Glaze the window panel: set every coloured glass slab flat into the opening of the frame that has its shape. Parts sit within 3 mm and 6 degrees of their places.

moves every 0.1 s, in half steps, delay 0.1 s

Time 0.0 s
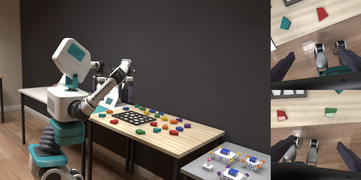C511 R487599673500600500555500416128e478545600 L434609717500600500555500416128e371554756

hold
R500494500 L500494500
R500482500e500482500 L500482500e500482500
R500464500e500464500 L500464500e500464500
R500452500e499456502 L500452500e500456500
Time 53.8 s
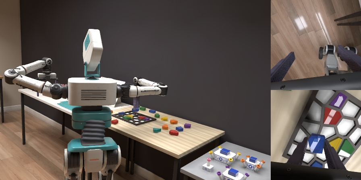C511 R512643771500600501466501406047e559584715 L333608713500600500587500549128e296564652

R541500404497402501500
R541502404497402501500e516514392 Le500500500
R538506412498410499500e507518397
R532510422498420499500e500516405
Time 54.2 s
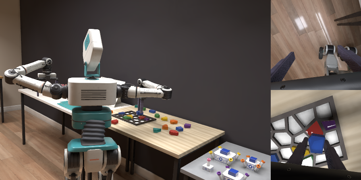C511 R522644748500600501545501411047e564587686 L334608713500600500587500549128e296564652

R524514441498440499500e494510429
R514518467498464499500
R506524485498484499500
R503534497
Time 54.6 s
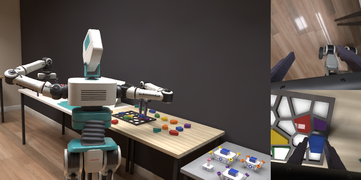C511 R525647739500600500570500429047e564589676 L333608713500600500587500549128e296564652

R502530501
R500514500
hold
hold
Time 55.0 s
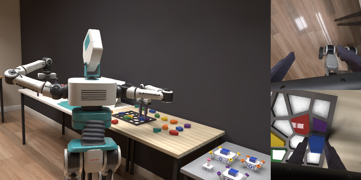C511 R526652739500600500570500429047e563588674 L333608713500600500587500549128e296564652

hold
R500502500
R500506500
R501508498
R501508498
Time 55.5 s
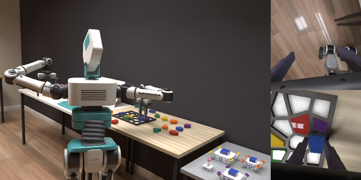C511 R526653739500600500570500429047e563588674 L333608713500600500587500549128e296564652

R500510500
R500510500
R500510500
R500510500
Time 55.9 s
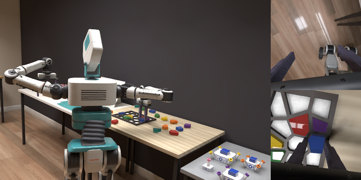C511 R526656739500600500570500429047e563587674 L333608713500600500587500549128e296564652

R500506500
R500502500
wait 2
R500500500500500500515
hold
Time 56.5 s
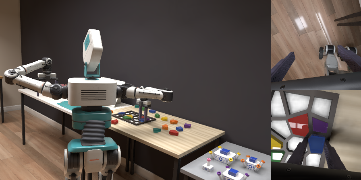C511 R526657739500600500570500429047e563587674 L333608713500600500587500549128e296564652

hold
hold
R500488500
R500468500e500508500
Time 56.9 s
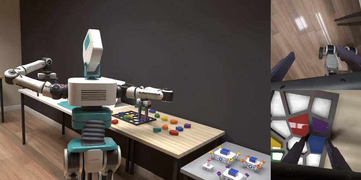C511 R526657739500600500570500429062e563587674 L333608713500600500587500549128e296564652

R504460500
R513468499500502500500
R535478495500508500500
R563484489500516500500
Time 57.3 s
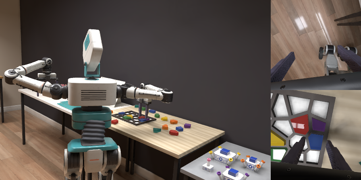C511 R527650739500600500570500428062e563588673 L333608713500600500587500549128e296564652

R591488483500522500500e487508443
R612494480500526500500e484512444
R621498478500528500500e485506453
R624500477498530499500e489498468
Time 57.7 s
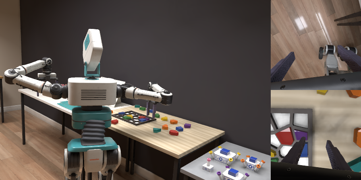C511 R549647735499600500556501417062e560590660 L334608713500600500587500549128e296564652

R624500477499530497500e493496480
R625500479501530498500e497498492
R625502479501530498500e500498500
R625502479499528497500e506492513
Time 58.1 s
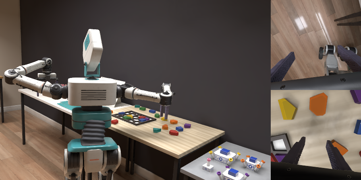C511 R576647730498600500535501407062e559589658 L333608713500600500587500549128e296564652

R625500479499528497500e508496523
R625500479499530497500e511496532
R618508481500528496500
R604514484500524496500
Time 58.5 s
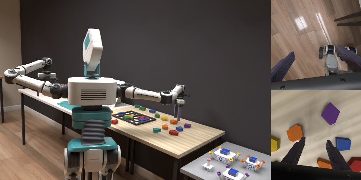C511 R602647725498600500514500401062e561588665 L333608713500600500587500549128e296564652

R575518490499518497500
R545524495499510497500
R522520500500504496500
R507510503
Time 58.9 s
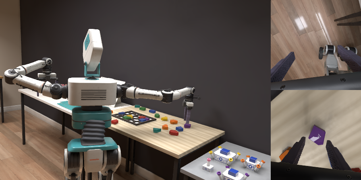C511 R616651723498600500503500400062e563587671 L333608713500600500587500549128e296564652

hold
hold
hold
R500506500
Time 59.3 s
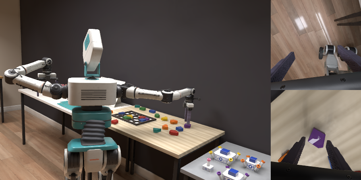C511 R617652723500600500503500400062e563588671 L333608713500600500587500549128e296564652

R500514500
R500520500
R500522500
R500518500e501512503
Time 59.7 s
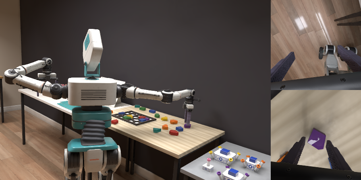C511 R617656723500600500503500400062e563589671 L333608713500600500587500549128e296564652

R500512500
hold
hold
hold
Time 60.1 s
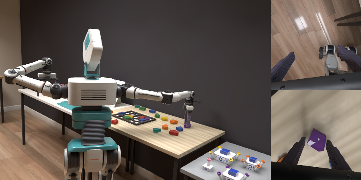C511 R617658723500600500503500400062e563590671 L333608713500600500587500549128e296564652

R500500500500500500482
hold
hold
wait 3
R500488500
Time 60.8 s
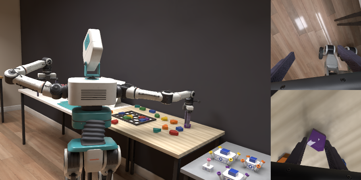C511 R617658723500600500503500400052e563590671 L333608713500600500587500549128e296564652

R500470500500500500492
R495454502
R487448506500498500500
R467454517500492500500
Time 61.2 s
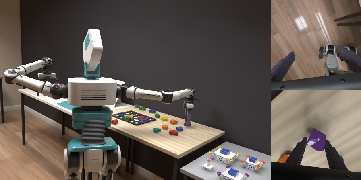C511 R616651723500600500503500400051e563587670 L333608713500600500587500549128e296564652

R439462534500484500500e499500491
R412472546499478502500
R393486556499476502500
R383494560499474502500
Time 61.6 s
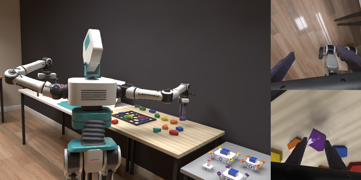C511 R604644730501600500514500401051e562587668 L333608713500600500587500549128e296564652

R379498563501472503500e502508512
R379500563501472503500e506510528
R379500563501472503500e507502535
R379500563499472502500e508500549
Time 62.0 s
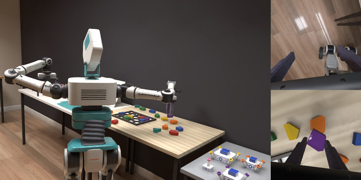C511 R579643743501600500533500406051e563588670 L334608713500600500587500549128e296563652

R379500563499472502500
R381500564501472503500
R381500564501474503500
R381498564502474501500
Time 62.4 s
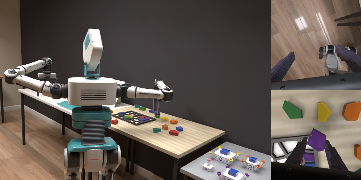C511 R552643756500600500552500415051e564586683 L333608713500600500587500549128e296563652

R379498563500472500500
R380500561499472502500
R382500562501472503500
R385500561502472501500
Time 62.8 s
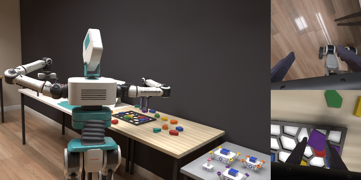C511 R523643772500600499570499429051e560584711 L333608713500600500587500549128e296563652

R383500560502472501500
R390502559502474501500
R404508552502478501500e444492585 Le500502500
R429514538502484501500
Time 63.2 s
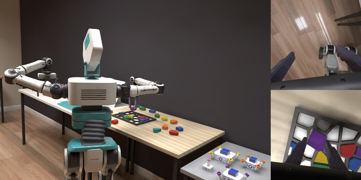C511 R501644783500600500582500443051e552584728 L333608713500600500587500549128e296563652

R459516522502490501500
R483524510
R497534503
R500530500
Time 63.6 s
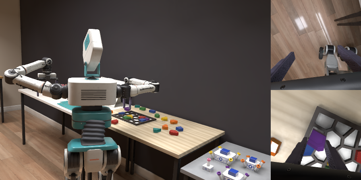C511 R490648789500600500587500450051e545584737 L333608713500600500587500549128e296564652

hold
hold
hold
R500502500
R503506499
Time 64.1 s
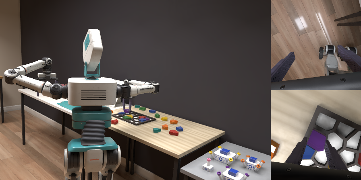C511 R490652789500600500587500450051e545585737 L333608713500600500587500549128e296564652

R503508499
R500508500
R500508500
R500508500
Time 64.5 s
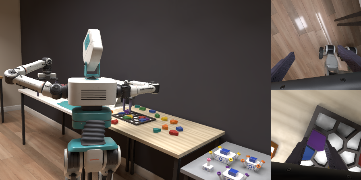C511 R490654789500600500587500450051e545586737 L333608713500600500587500549128e296564652

R500508500
R500508500
R500508500
R500510500
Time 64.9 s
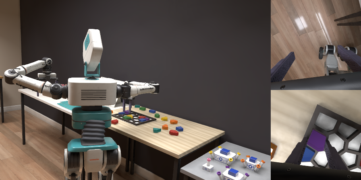C511 R490655789500600500587500450051e545586737 L333608713500600500587500549128e296564652

hold
R500502500
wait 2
R500502500499500502518
hold
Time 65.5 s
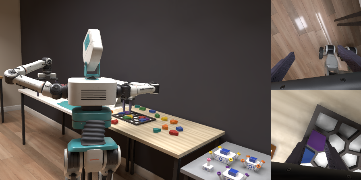C511 R490656789500600500587500450051e545586737 L333608713500600500587500549128e296564652

hold
hold
hold
hold
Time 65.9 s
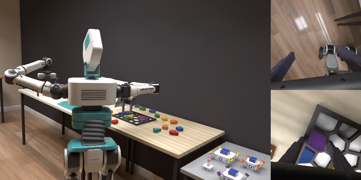C511 R490657789499600500587501450069e545586737 L333608713500600500587500549128e296564652

R500488500
R500468500
R496458500501498498500
R487466501501492498500
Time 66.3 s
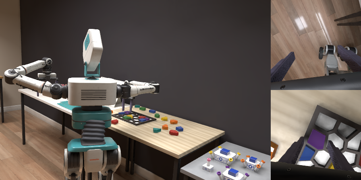C511 R490651789500600500587500450069e545585737 L333608713500600500587500549128e296564652

R463476507500480500500
R431482511498462499500
R398488517500446500500
R378496519500434500500e417490566
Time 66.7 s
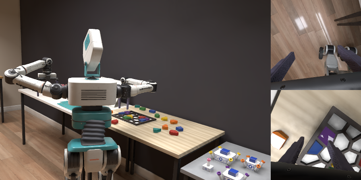C511 R476647791500600500597500475069e536584746 L333608713500600500587500549128e296564652

R378504519500432500500
R388510520500438500500
R417518514500454500500
R452524506501474503500
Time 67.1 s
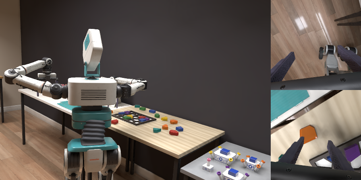C511 R454649794501600499599499517069e521583756 L333608713500600500587500549128e296564652

R481520503501490503500
R495510502
R497502501502500501500
R500500500
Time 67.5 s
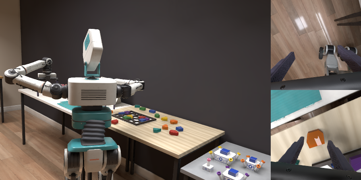C511 R450652795500600500597500525069e515585758 L333608713500600500587500549128e296564652

hold
R502504501
R502512501
R502520501
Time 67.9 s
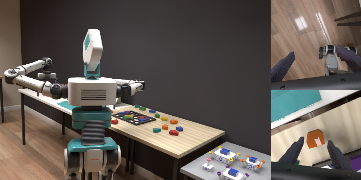C511 R450652795500600500597500525069e516585758 L333608713500600500587500549128e296564652

R502522501
R500520500
R500516500
R500510500
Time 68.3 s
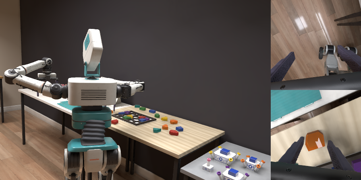C511 R450657795500600500597500525069e516587758 L333608713500600500587500549128e296564652

R500504500
hold
hold
R500500500500500500482
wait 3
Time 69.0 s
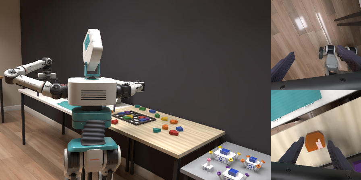C511 R450658795500600500597500525069e516588758 L333608713500600500587500549128e296564652

hold
hold
R500488500500500500492
R500470500
R503454497
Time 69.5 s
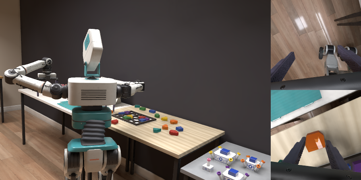C511 R450657795500600500597500525059e516587758 L333608713500600500587500549128e296564652

R509448493
R526452485
R551460469
R574472457
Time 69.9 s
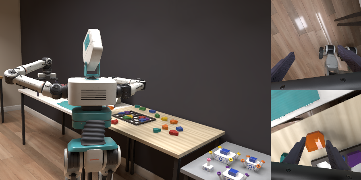C511 R453647793500600500597500525059e519583757 L333608713500600500587500549128e296564652

R589486445
R596496440
R598500438
R592504442498498499500
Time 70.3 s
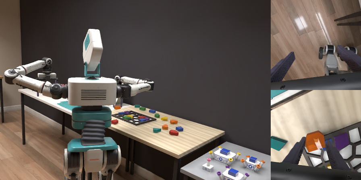C511 R474643781499600501597500525059e542583741 L333608713500600500587500549128e296564652

R580510451
R560516464
R534518479
R516524492
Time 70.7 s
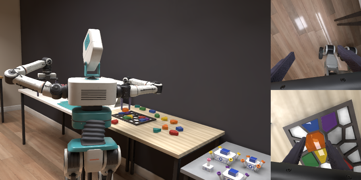C511 R489646771499600501597501525059e552585728 L334608713500600500587500549128e296564652

R505534498
R501530498
R500514500
R500502500
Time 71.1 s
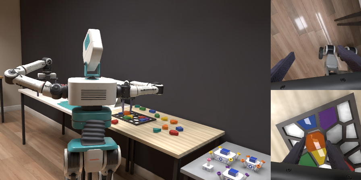C511 R490652771500600500597500526059e552586727 L333608713500600500587500549128e296564652

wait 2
R500502500
R497506501
R497508501
R500510500
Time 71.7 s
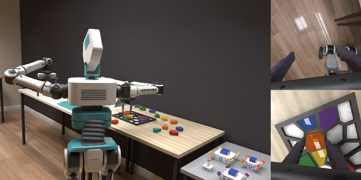C511 R490653771500600500597500526059e552586728 L333608713500600500587500549128e296564652

R500510500
R500510500
R500510500
R500510500
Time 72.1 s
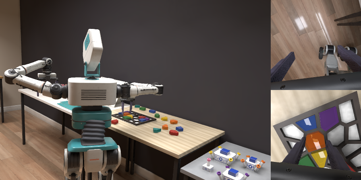C511 R490655771500600500597500525059e552587728 L333608713500600500587500549128e296564652

R500506500
hold
hold
R500500500498500499521
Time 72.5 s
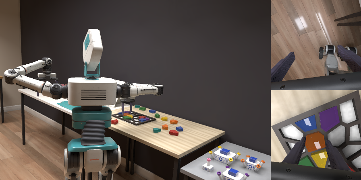C511 R490657771500600500597500525059e552587728 L333608713500600500587500549128e296564652

hold
hold
hold
hold
hold
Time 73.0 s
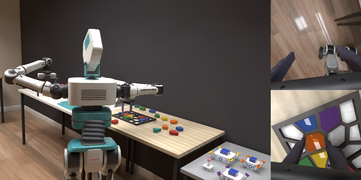C511 R490656771500600500597500525059e552587728 L333608713500600500587500549128e296564652

hold
hold
R500490500
R500470500
